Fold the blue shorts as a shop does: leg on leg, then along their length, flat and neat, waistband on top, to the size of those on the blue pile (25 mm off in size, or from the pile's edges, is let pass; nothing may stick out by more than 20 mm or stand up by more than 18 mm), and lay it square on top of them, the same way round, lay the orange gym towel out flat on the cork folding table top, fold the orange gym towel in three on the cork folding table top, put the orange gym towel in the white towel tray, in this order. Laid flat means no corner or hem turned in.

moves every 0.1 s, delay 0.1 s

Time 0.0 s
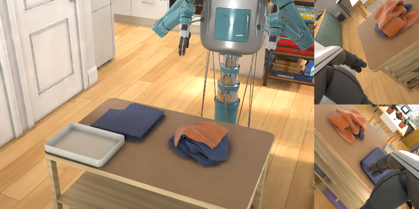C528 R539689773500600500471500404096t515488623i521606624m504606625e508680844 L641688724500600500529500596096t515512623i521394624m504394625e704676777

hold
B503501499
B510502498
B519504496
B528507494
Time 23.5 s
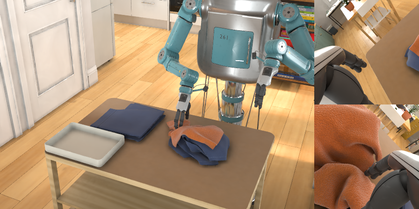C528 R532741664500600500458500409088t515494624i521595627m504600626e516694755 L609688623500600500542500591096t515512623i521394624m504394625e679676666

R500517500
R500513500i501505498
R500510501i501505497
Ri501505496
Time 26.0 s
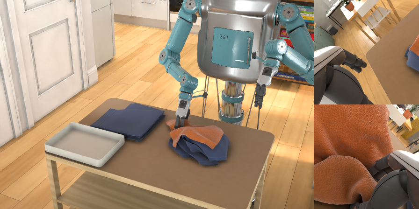C528 R532748664500600500458499409041t515518624i521573625m504576625e518695755 L609688623500600500542500591096t515512623i521394624m504394625e679676666

Rt500504500i500495500m500495500
Rt500504500i500495500m500495500
Rt500505500i500495500m500495500
Rt500505500i500494500m500495500
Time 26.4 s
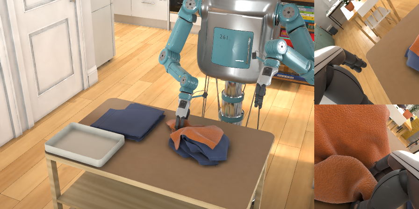C528 R532748664500600500458499409034t515521624i522569626m504570625e518695755 L609688623500600500542500591096t515512623i521394624m504394625e679676666

Rt500505500i500494500m500495500
Rt500506500i500493500m500495500
Rt500506500i499497499m500495500
Rt500507500m500495500
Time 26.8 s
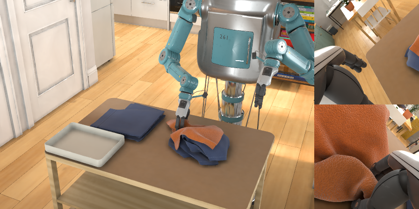C528 R532748664500600500458499409027t515524625i522566626m504565625e518695755 L609688623500600500542500591096t515512623i521394624m504394625e679676666

Rt500502499m500494499
Rm500494499
Ri500499500m500494499
Rm500494500
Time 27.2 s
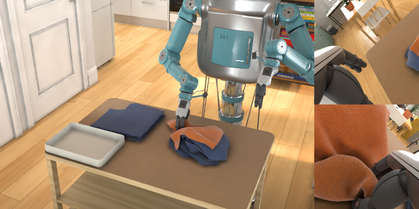C528 R532748664500600500458500409024t514523625i521565625m504561626e518695755 L609688623500600500542500591096t515512623i521394624m504394625e679676666

Rm500494500
Rm500496499
Rt501508499i500496499
Rt501513497i500492498m501496497
